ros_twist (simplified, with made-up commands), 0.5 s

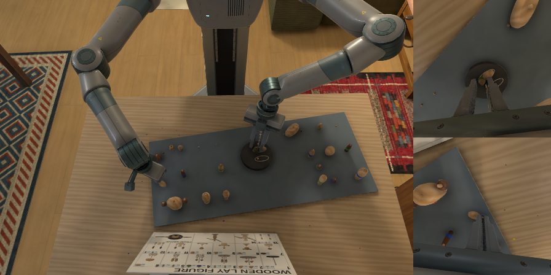R 726 -250 38, -9 4 -99, -43 -90 0, 5. L 596 120 52, 24 -11 -97, 41 91 0, 26. Base. Camera 1128 7 1089, -48 -6 -88, -3 100 -6

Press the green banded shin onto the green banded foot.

right_twist: {linear: {x: 0.002, y: 0.006, z: 0.036}, angular: {x: 0.00, y: 0.00, z: 0.00}}
right_gripper: {position: 0.000}
left_twist: {linear: {x: -0.006, y: 0.016, z: 0.027}, angular: {x: 0.00, y: 0.00, z: 0.00}}
left_gripper: {position: 0.026}
cmd_vel: {linear: {x: 0.000, y: 0.000}, angular: {z: 0.000}}
